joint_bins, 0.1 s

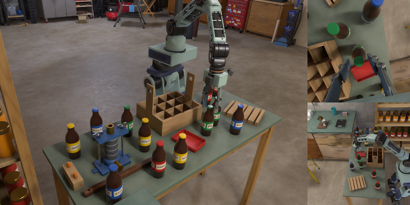R joints 20 50 -19 77 18 56 -126, 540 -314 167, 1 0 -100, 99 -12 1, 58. Torso joints 432. Base. Camera 1082 -1294 779, -60 63 -49, 71 70 5

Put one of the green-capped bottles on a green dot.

128 128 128 128 128 128 128 33 128 128 128 128
